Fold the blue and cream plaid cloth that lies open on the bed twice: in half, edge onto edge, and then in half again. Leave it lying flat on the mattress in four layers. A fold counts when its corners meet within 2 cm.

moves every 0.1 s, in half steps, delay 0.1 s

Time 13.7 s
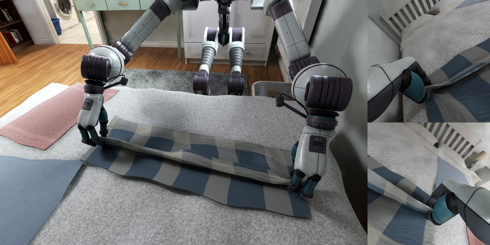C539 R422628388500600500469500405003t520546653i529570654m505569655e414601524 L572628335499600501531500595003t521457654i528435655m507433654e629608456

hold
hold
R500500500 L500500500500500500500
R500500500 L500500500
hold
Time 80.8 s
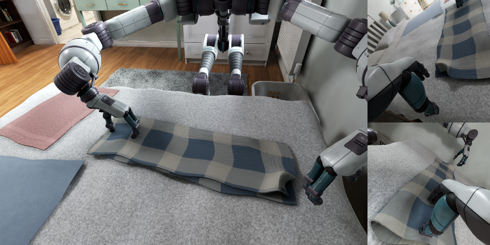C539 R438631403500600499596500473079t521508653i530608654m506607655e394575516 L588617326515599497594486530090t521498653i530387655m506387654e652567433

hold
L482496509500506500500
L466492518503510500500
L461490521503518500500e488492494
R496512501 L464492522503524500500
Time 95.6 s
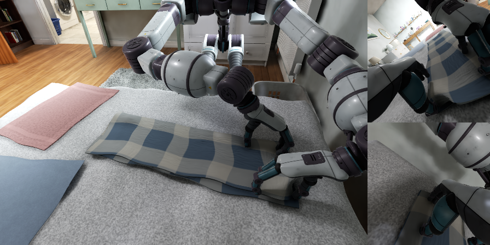C539 R565630375498600494596500471080t521508653i530608655m506608654e456580458 L561630331479598498596520482088t523496653i530387654m506387654e629580429

Rt501500500m501501501 L502506489t496504500
Ri501500500 L501506492
hold
Lt495503500
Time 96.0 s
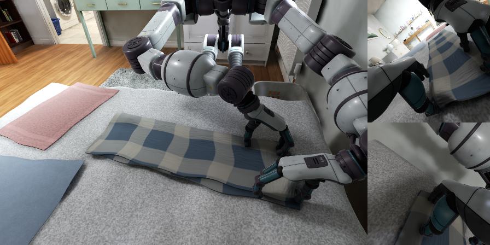C539 R565630375498600494596500471080t521508653i530608655m506608655e456580458 L561630330479598498596520482089t523497653i530387654m506387654e626579428

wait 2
Lt495503499
Rm501501500
hold
R500504500i499500500 L500504500
R500500500t500499500
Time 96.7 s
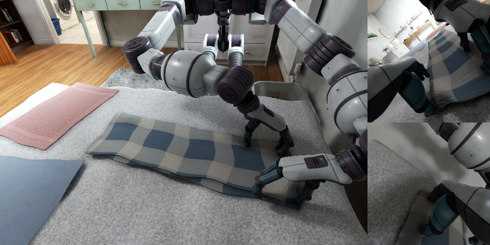C539 R565630375498600494596500471080t522508653i530608655m506609655e456580458 L561630330479598498596520482090t521498653i530387654m506387654e627579428

R501498502m500501500 L502502499
R501494502 L502498499
R500490500 L500494500
R502486499 L500490500t499502500
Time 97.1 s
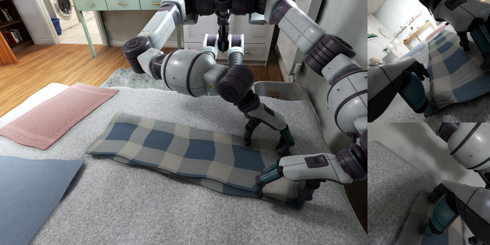C539 R565629375498600494596500471081t521507653i529608655m506609655e456579458 L561629330479598498596520482091t518499653i530387654m506387654e627579428

R502484499m500499500 L502484499
R502480499t500498500i501503500m500502500 L502480499t502501500i500498500m500498500
R502478499t500494500i501506500m500505500 L501478502500502497500t503503500i500494500m500494500
R506478498503498500500t500491500i500509500m500509500 L502478506501504494500t503506500i500491500m500491500
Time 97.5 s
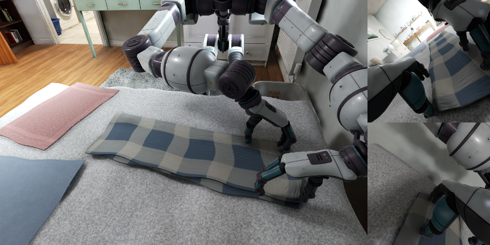C539 R566625375498600494596501472085t521506653i530611655m506611655e457577457 L561625330480598498596520481095t520501653i530385655m506385654e628577428

R512480496507498502500t500489500i500510500m500511500 L503480510499506488500t502509500i500491500m500489500
R518482497510496503500t500489500i500508501m500511500 L505482516498508484500t501509499i500494500m500490500
R523486498508496501500t500489499i500510500m500511500 L508482521499508486500
R525490497506498501500 L511486524501506487500t500503500i500497500
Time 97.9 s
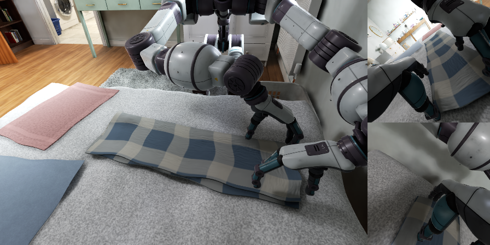C539 R569621375497600500597503474112t521491653i530623655m506624655e462575454 L563621333489599498597510476116t521510652i530375655m505373654e630574428

R525494497504498502500i500505499 L512494523501504492500i500497499
R520498497 L510496520
Re508492494 L507498512i500499500
L501498504500500500500
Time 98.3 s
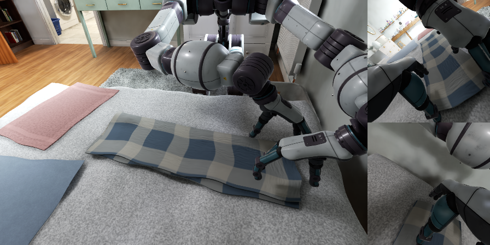C539 R573620375495600502597505475119t521488652i530629654m506628655e467574453 L565620337493600498596506474119t521512652i530372654m505372654e636575429

hold
L499500498
R501506502500502500500 L497506500500502500500
R499526506499506498500 L491526502500506497500
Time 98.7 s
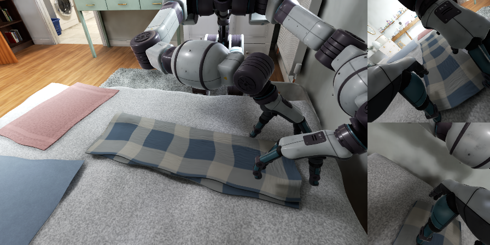C539 R573621375496600501597505475119t521488652i530628654m506628655e466573453 L565620337493600498596506474119t521512652i530372654m505372654e635575429

R496544508500510497500 L488546501500510497500
R496548505 L490550500
R498542501500504500500 L497542500
R501536502 L501534502
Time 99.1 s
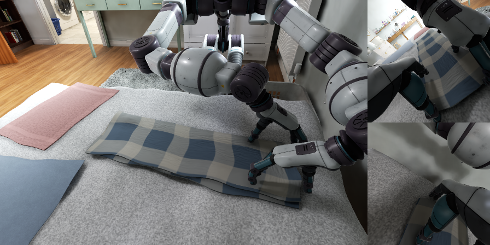C539 R573630376497600502595504470119t521488652i530628654m506628655e465579454 L563630337494600498595505470119t521512652i530372654m505372654e631578429

R498530501 L498530501
R498524501 L497522500
L499518498
R499518498 L502518499
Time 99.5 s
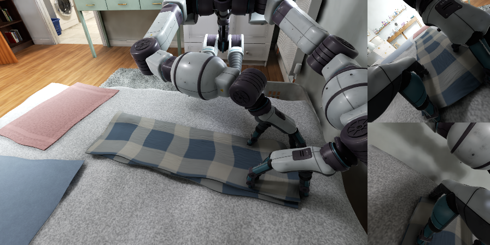C539 R573632376497600500595503469119t520487652i530628654m506628654e464581455 L563633338493600498595506470119t521512652i530372654m505372654e630580429

R499516498t501501500
R497516500
Rt501502501 Li500499500
L499516498
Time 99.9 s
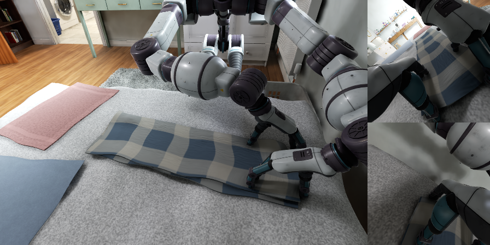C539 R573632376497600500595503469119t521487652i530628654m506628654e464581455 L563633338493600498595507470119t521512652i530372654m505372654e630581429

R499514498t502503501 Lm501500501
hold
Rm499501501 Li499500500
Rt502503501 L502516499
hold
Rt502504501
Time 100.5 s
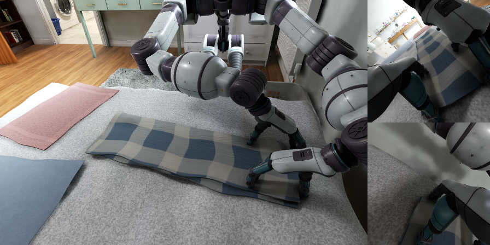C539 R573632376497600501595503470119t521487652i530628654m506628655e464581455 L563633338492600498595507470119t521512652i530371654m506371655e630581429

Rm499501500 Li499501500m501500500
hold
Rt502504501
L502516499500500497500
R500516500500500500500t502507501i500498500m499498500 L502518499503500500500t500497501i499503501
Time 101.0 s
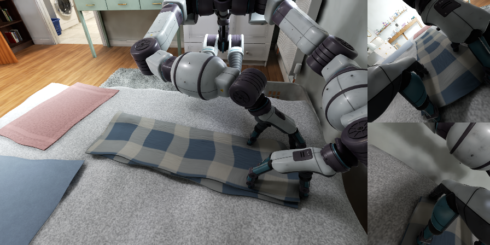C539 R573632376497600501595503470119t521487652i530628654m506628654e465581455 L563633338492600498595507470119t521512652i530371654m506372655e630581429

Rt502508502i500497501 L503518498501500502500i500504501m500499500
R502514499i500499500m500499500 L505516496i500504501m500501500
R505514496t501506502i500497500m501496500 L508518497500500500500t500495501i500506501m500504500
R506514495t500509503m501498501 L509518496t500495501m500505500
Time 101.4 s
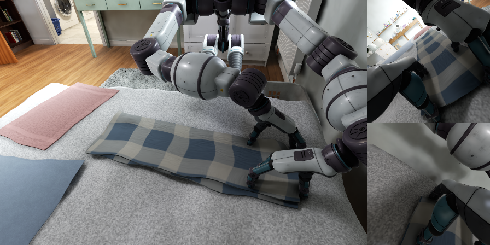C539 R573632376497600500595503470118t521488652i530625655m505628654e465581455 L563633338491600498595508470119t521511653i530372654m506372654e630581429

R508516497t500519503i500494501m500495501 L510518497500500503500t500494501i500507501m500505500
R508516497t500531504i500489502m500492502 L510518497t500494501m500505500
R508516497t501539502i500485502m500490501 L510520497500500503500t500494500i500507500m500505500
R506518495502500499500t502534501 L509520496t500494500m500505500
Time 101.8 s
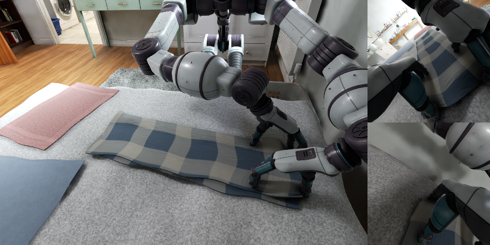C539 R574632375497600500595503469097t520499654i529611658m506622655e466581454 L564633337491600497595508470110t521508653i530377654m506377654e632581429

R508518497t502528500i500493500m500494500 L509520496501500504500i500507500m500505500
R508518497t502522498i500497498m500495500 L509520496499500506500t500497501i500504501m500501500
R508518497t503519497i500498497m500495499 L509520496t500485502i499511501m500505500
R508518497t503518497i500497497m500495499 L509520496t501472501i499518501m500509500
